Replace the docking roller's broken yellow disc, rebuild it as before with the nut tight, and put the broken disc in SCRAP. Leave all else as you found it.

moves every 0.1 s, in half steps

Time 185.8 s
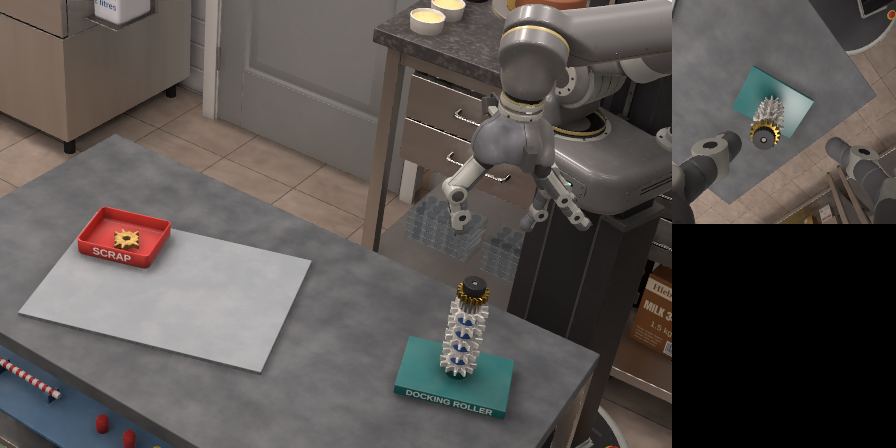C535 R577716578499600500598501521079t500448676i530624657m500550678r470622659e667647616

R518478538501500499500e523500514
R510488520
hold
hold
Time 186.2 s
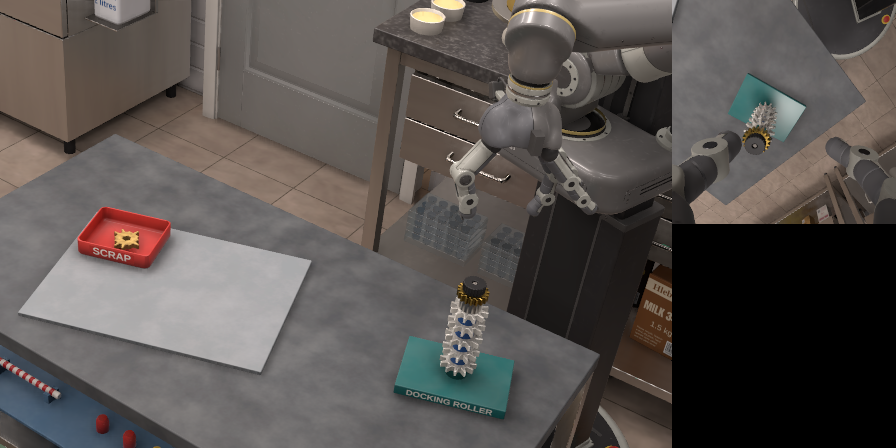C535 R579714582500600500598500522079t500448676i530624657m500550678r470622659e671647619

hold
R500500500
hold
hold
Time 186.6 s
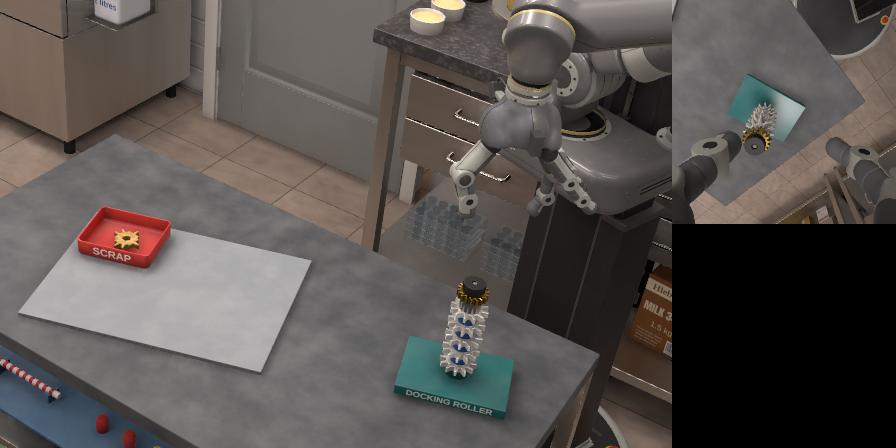C535 R579714582500600500598500521079t500448676i530624657m500550678r470622659e671647619

hold
hold
hold
hold
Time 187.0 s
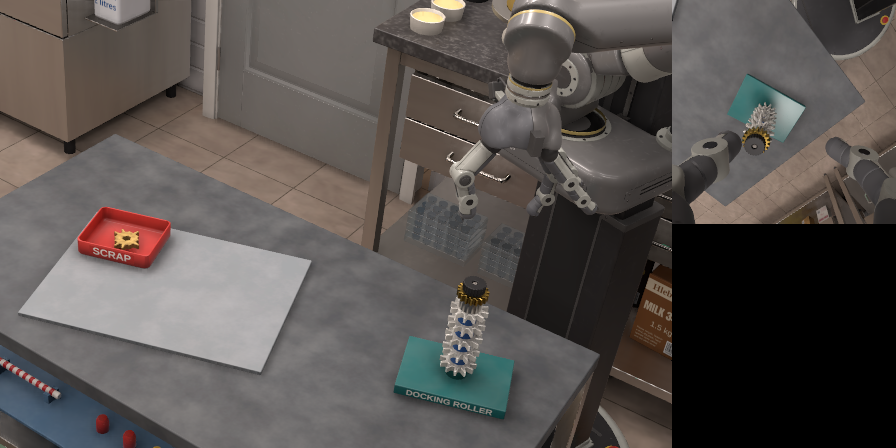C535 R579714582500600500598500521079t500448676i530624657m500550678r470622659e671647619

done
